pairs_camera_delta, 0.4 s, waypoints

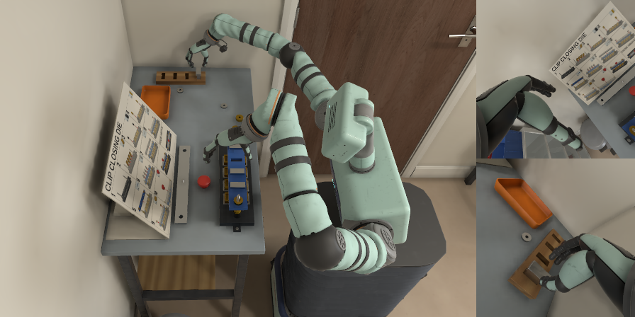R -160 -377 1694, -5 62 79, -100 1 -7, 32, tips 13 17 105, 20 62 106, 6 62 105. L -22 -4 1021, -5 61 79, 100 1 6, 81, tips 13 10 103, 18 -89 104, 3 -90 105. Base. Camera 1195, 5 -61 -79

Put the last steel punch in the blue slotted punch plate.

R: position x=+0 y=+20 z=+24 rotation rx=+0.4 ry=+0.4 rz=+0.4 grip=+1 thumb thumb_x=+0 thumb_y=+0 thumb_z=+0 index index_x=+0 index_y=+0 index_z=+0 middle middle_x=+0 middle_y=+0 middle_z=+0 | L: position x=+0 y=+0 z=+0 rotation rx=+0.1 ry=+0.0 rz=+0.0 | base forward=+0 left=+0 turn_left=+0.0
